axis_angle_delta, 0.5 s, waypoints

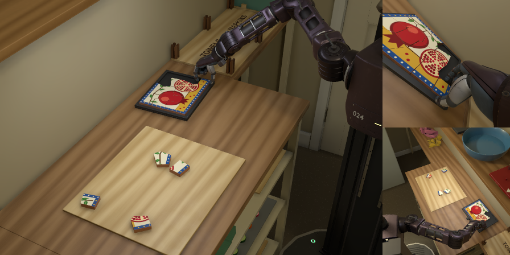R 78 -672 31, 0 0 -100, 36 -93 0, 26, tips 12 12 104, 13 66 106, 6 36 59, -8 35 51, -18 33 46. Base. Camera 1373 511 1138, -57 -55 -60, -70 72 1

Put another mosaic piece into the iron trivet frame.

position: 2.4 1.9 2.8; rotation: 0.03 -0.13 0.99 9.2; gripper: 3.7; thumb: 0.1 -0.7 0.1; index: 0.0 0.7 0.0; middle: 0.0 0.0 0.2; ring: 0.0 0.0 0.3; little: 0.1 0.0 0.2
base: 0.0 0.0 0.0
